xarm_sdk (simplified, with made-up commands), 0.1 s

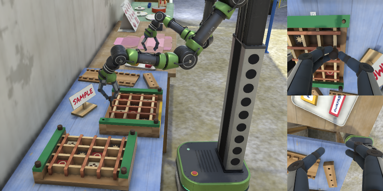R 438 -390 150, -1 0 -100, -99 -15 0, 48, tips 0 -33 145, 12 32 147, -12 32 147. L 681 374 167, -7 1 -100, 97 -23 -7, 12, tips 0 14 144, 12 -14 146, -12 -16 146. Base. Camera 565 1769 914, -3 -88 -47, -100 3 1
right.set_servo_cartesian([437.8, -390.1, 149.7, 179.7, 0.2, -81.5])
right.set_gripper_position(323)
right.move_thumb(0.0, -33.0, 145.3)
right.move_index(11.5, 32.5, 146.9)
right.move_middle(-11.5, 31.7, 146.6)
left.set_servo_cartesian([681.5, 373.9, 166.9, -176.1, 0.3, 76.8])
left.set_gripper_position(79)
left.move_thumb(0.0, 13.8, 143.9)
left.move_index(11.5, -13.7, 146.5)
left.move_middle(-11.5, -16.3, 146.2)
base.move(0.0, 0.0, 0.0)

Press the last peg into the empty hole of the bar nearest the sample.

right.set_servo_cartesian([437.8, -390.1, 149.7, 179.8, 0.1, -81.5])
right.set_gripper_position(326)
right.move_thumb(0.0, -32.2, 145.6)
right.move_index(11.5, 32.7, 146.8)
right.move_middle(-11.5, 31.1, 146.6)
left.set_servo_cartesian([710.0, 431.4, 158.8, -175.9, -0.1, 81.3])
left.set_gripper_position(0)
left.move_thumb(0.0, -14.2, 127.9)
left.move_index(11.5, 12.2, 133.5)
left.move_middle(-11.5, 9.6, 134.2)
base.move(0.0, 0.1, 0.0)
